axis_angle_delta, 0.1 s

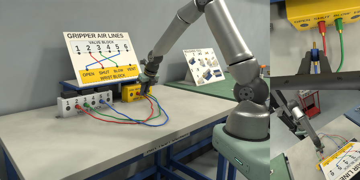R 343 -461 951, 18 -38 -91, -90 -44 1, 17. Base. Camera 594 714 1262, -17 -96 -24, -99 17 0

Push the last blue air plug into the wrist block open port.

position: 2.4 -1.5 -1.2; rotation: -0.02 -0.11 0.99 4.5; gripper: 0.0
